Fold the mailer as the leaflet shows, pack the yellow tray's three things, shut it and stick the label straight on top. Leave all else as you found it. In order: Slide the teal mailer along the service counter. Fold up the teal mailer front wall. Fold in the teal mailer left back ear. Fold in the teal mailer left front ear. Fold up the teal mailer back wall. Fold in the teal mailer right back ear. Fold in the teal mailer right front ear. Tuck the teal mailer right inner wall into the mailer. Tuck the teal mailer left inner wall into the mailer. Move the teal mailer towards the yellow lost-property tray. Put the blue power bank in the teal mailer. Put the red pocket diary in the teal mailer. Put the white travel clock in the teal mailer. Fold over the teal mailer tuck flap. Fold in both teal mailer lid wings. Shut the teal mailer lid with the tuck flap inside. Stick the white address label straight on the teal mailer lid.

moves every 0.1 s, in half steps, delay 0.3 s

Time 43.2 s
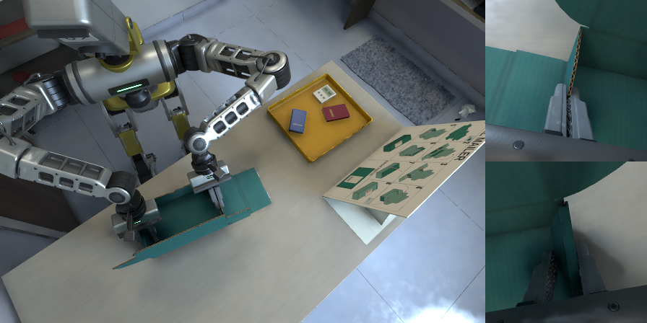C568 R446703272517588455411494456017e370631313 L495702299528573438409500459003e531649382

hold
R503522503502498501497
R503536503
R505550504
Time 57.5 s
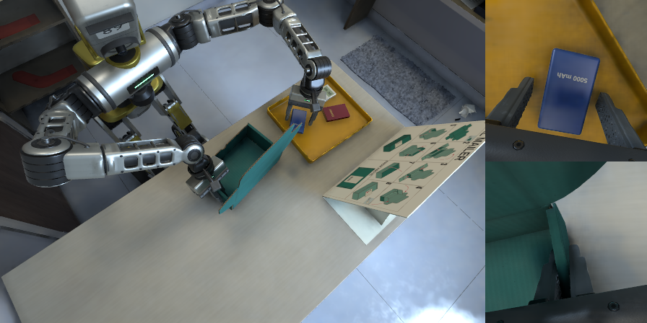C568 R497703305537586466433500426009e412630304 L561708378494597476402500522074e533660455

hold
L500500500500500500494
hold
L500500500500500500494
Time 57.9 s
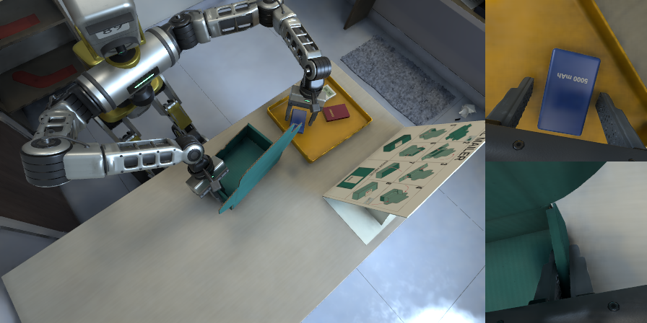C568 R497703305537586466433500426009e412630304 L561708378494597476402500522068e533660455

hold
L500500500500500500494
hold
L500500500500500500494
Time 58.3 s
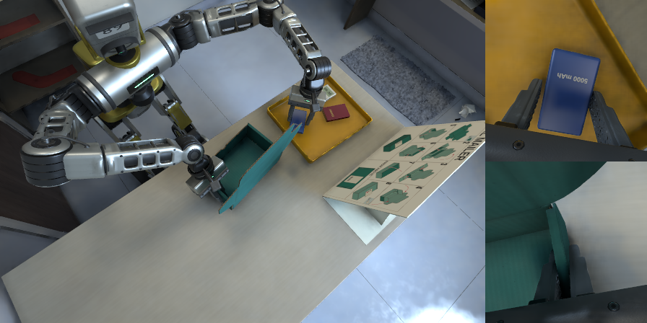C568 R497703305537586466433500426009e412630304 L561708378494597476402500522056e533660455

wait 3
R500500500500500500515 L500448500
L496400499500496500500
L476394497500476500500e490454499
L455418491500452500500
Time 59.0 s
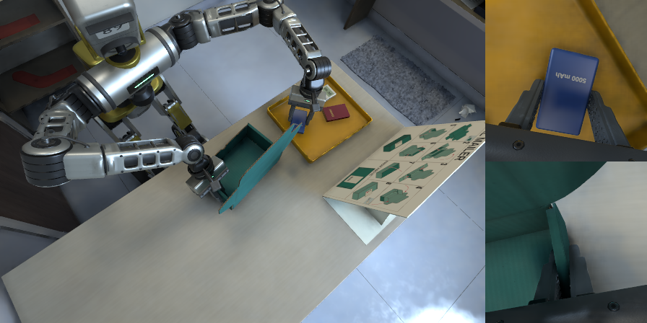C568 R497703305537586466433500426009e412630304 L561707378494597477402500522051e532659455

L432444476500432500500
R499492502 L416466459500422500500
R495452505 L408482434500434500500
R488408507501500498500 L408494416499450502500e490456424
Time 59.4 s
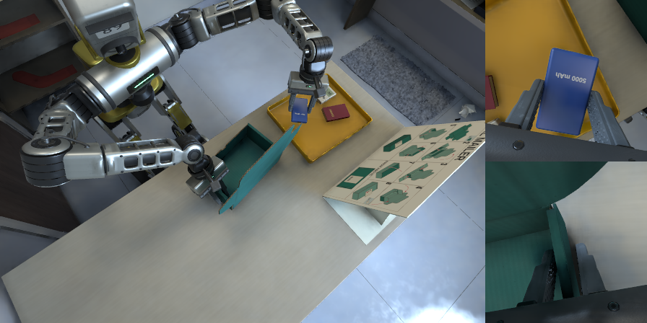C568 R497703305537586466433500426024e412630304 L554687376501597476400500497051e530650455

R479396502509498496500 L411502404499460502500e485456406
R469408491521498491500 L414506401500464500500e480462396
R456434473538494484500 L414506399500464500500e471468390
R446454457550492477500 L416508401498464501500e461474389
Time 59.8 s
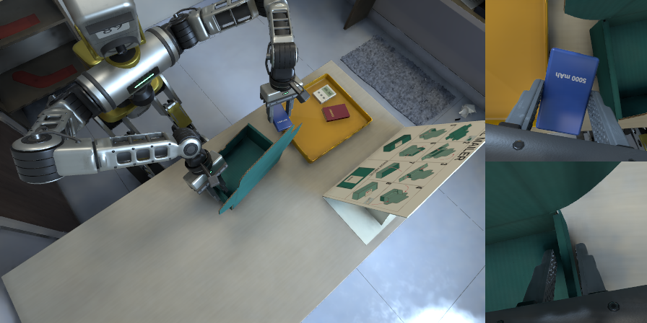C568 R495692306538586466433500426024e408626305 L537683363511597478410500456051e529643446

R439464450557490475500 L423522412498470501500e460486399
R443464451559490475500 L437544428500476500500
R454462456560490473500 L464578459500484500500
R467462462560490473500 L489602487
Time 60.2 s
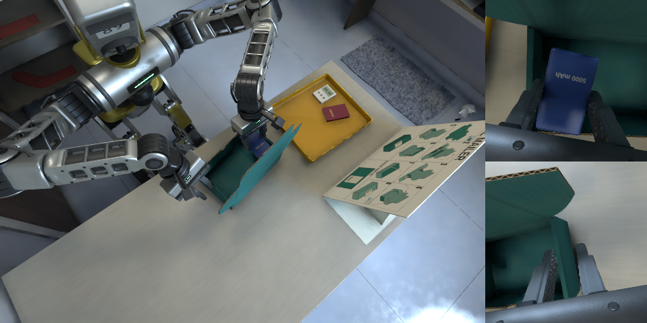C568 R484676299551586496439533428024e382637294 L516685339517597483427500432051e520635416

R486466475556486472500 L502588501
R502472486548482470500 L501558502
R504484493529488479500 L499528502
hold
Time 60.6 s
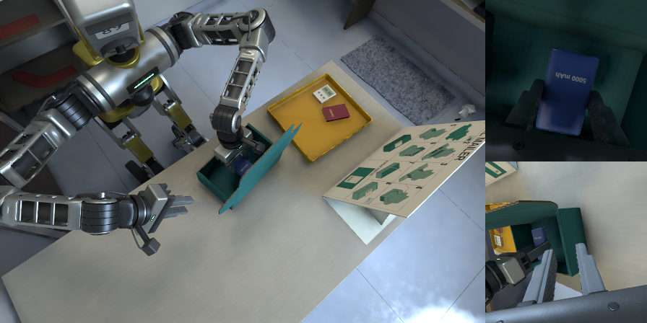C568 R476668291564570532452569445024e373648290 L509701331518597485434501425051e519640408

hold
hold
hold
hold
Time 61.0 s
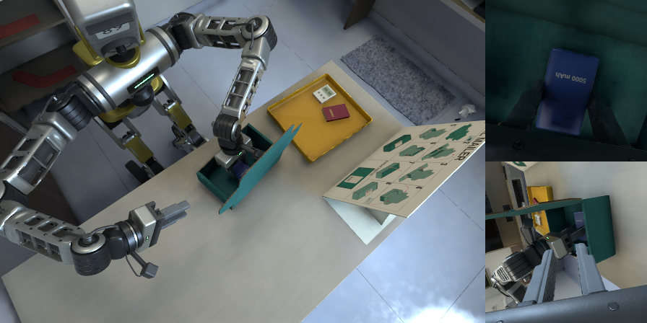C568 R476664289569550551468586460024e373655287 L509709331518597484434500425051e521643408

R501500502
hold
hold
hold
L500498500500500500510
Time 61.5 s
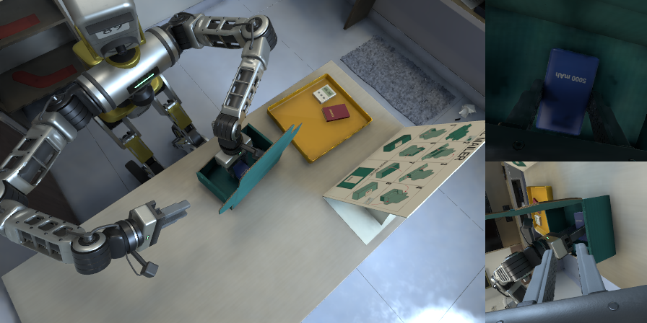C568 R476665289569551551468586460024e373655287 L509708331518597484434500425051e521643408

L500498500500500500508
L500500500
hold
R506494500513496491500 L500474500
R517482499533488478500 L499424502
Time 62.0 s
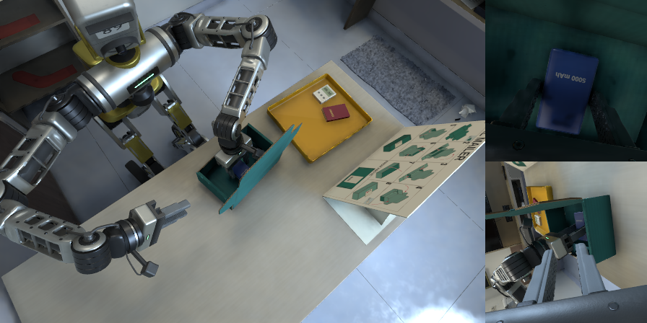C568 R476664289569551551468585460024e373655287 L509708331518597484434500425059e521643408

R523474498549482468500e537536488 L504394507
R529470500552480465500 L512392518500502500500
R530470498554486480500 L534418541500508500500
R527474499556492510500 L566460575500512500500e531494588
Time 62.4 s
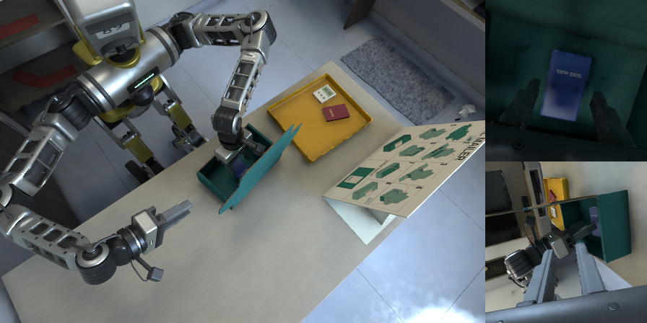C568 R479661289570528565483596478024e378660286 L510694332518597484434500425059e519638410

R527478501556498537500 L588490600500516500500e541512611
R527480501557500556500 L592498607500518500500e538524617
R525480501557500562500 L591500605502516501500e528532612
R525482501557500564500 L593498605502516501500e518536605
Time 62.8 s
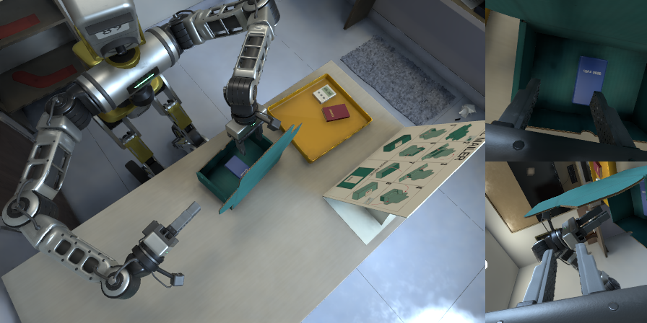C568 R484656289566501575484598512024e386664285 L520683344517597483429500430059e522635421

R525484501558500566500 L594498602500516500500e510538596
R525482501558500566500 L597500598500518500500e503536584
R525482501556500566500 L606504586502520499540
R525482501557500564500 L618510569501522498540
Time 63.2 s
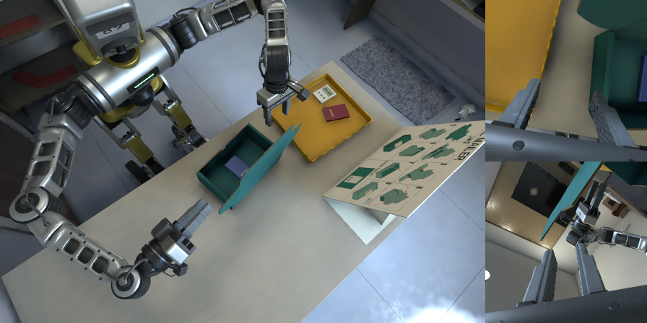C568 R490652289566500575444566550024e392660286 L540683367514597480420500440059e528642446

R519488499546500550500 L626518548500526500530
R508494500522500525500 L631522531500528500500
L618522517501526498500
L593518508501520498500
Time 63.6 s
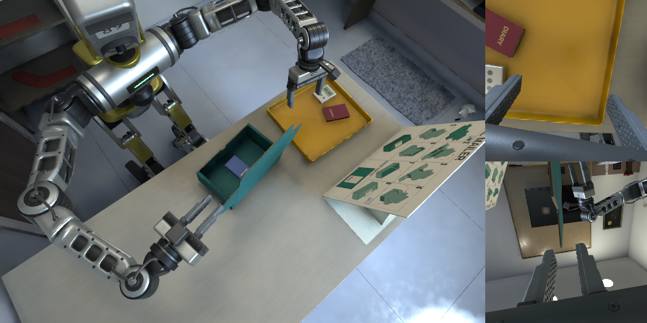C568 R495648289566500575425508566024e399656287 L564684385511597478412499453110e529649460

L576514505501516498500
L570512503501514498500
L552508500501510498500
hold
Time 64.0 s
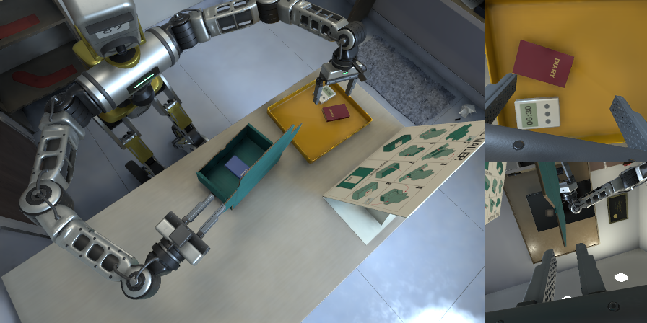C568 R496648289566500575425500566024e400655288 L590689390506597477404499470110e532653447

hold
L501500498501500498500
hold
hold
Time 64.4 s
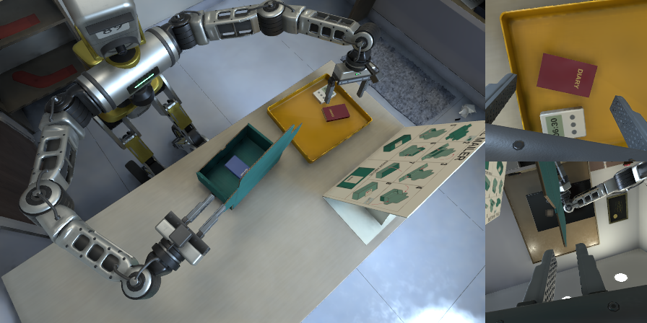C568 R496648289566500575425500566024e400655288 L596690390505597476403499475110e533653438

hold
hold
L499500498
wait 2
L501506498500500500496
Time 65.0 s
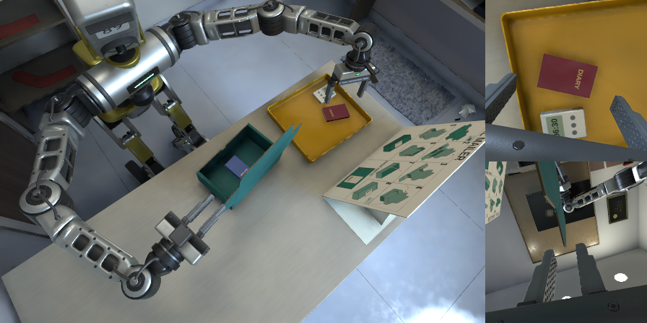C568 R496648289566500575425500566024e400655288 L596690390506597477403500475110e533653438

L500534492500502500500
L502564484
L503564488500502500500
L500548494
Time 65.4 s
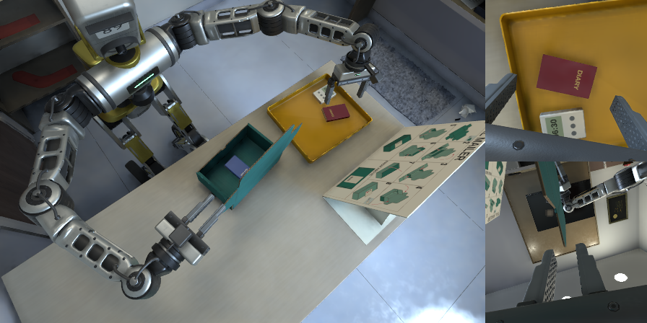C568 R496648289566500575425500566024e400655288 L596691389506597477403500475106e533654438

L498540499
L500538500
L502524501
hold
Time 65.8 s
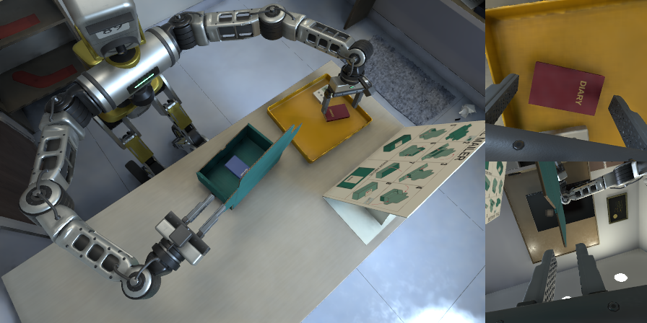C568 R496648289566500575425500566024e400655288 L597703387506597477403500476106e534659440

hold
L500500500500500500494
hold
L500500500500500500494
